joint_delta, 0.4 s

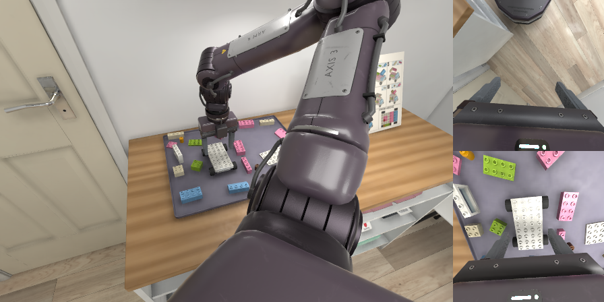R joints 0 126 -27 108 -53 26 -28, 349 -521 76, 0 0 -100, -69 -73 0, 76. L joints 121 21 -115 93 -76 28 159, 503 90 140, 0 0 -100, 0 100 0, 110. Torso joints 628. Base. Head -63 43. Camera 92 -75 545, 33 -65 -68, -89 -45 0

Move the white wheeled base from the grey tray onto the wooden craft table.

R465471508483514474497500 L500501500501500500500500 B500500500
